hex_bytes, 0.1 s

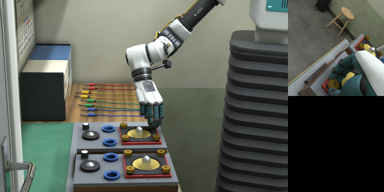R 50 565 1331, 0 100 0, 40 0 -91, 13, tips 13 33 124, 24 59 125, 5 61 125, -9 40 59, -21 40 54. Base. Camera 697, 1 34 94, 100 -4 0

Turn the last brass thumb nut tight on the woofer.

80A7FF8038018039B0FFD800800800800800800800800800800800800800800800800800800
